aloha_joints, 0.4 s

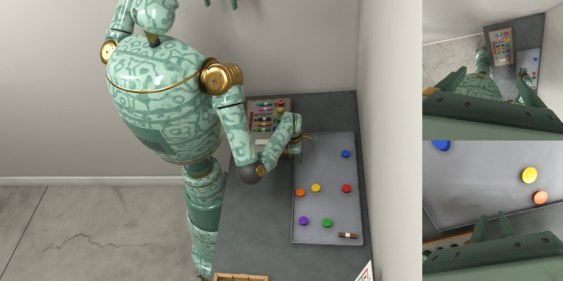R joints -33 24 11 118 52 -100 102, 186 -393 75, 4 -8 -100, -93 -36 -1, 26. L joints 134 2 -95 78 -87 118 -143, 345 -48 637, 0 0 -100, 0 -100 0, 110. Torso joints 522. Base. Camera -741 -917 1390, 48 51 -72, 53 -82 -23
[2.346, 0.038, -1.654, 1.365, -1.518, 2.063, -2.501, 1.00, -0.572, 0.411, 0.194, 2.051, 0.907, -1.753, 1.780, 0.24, 0.522, 0.000, 0.000, 0.000]

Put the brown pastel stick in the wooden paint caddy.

[2.346, 0.037, -1.654, 1.365, -1.519, 2.063, -2.501, 1.00, -0.813, 0.509, 0.450, 1.934, 1.077, -1.489, 1.481, 0.24, 0.522, 0.000, 0.000, 0.000]
